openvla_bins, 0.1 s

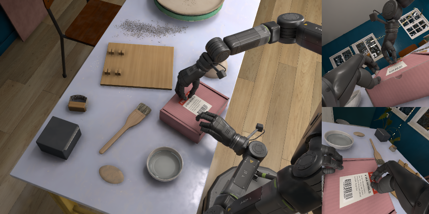R 104 -44 1266, -1 68 73, -97 16 -16, 6, tips 15 37 125, 24 56 126, 6 61 127, -10 40 66, -21 39 60. L 155 53 1201, -66 -13 74, 47 70 54, 18, tips 15 -32 124, 24 -65 126, 6 -64 126, -10 -40 66, -21 -39 59. Base. Camera 1114, 4 -55 -83

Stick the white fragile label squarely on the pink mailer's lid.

133 131 126 128 128 128 22 128 128 128 128 128 128 128 127 127 128 128 128 128 128 128 128 128 128 128 128 128 57 128 128 128 128 128 128 128 128 128 128 128 128 128 128 128 128 128 128
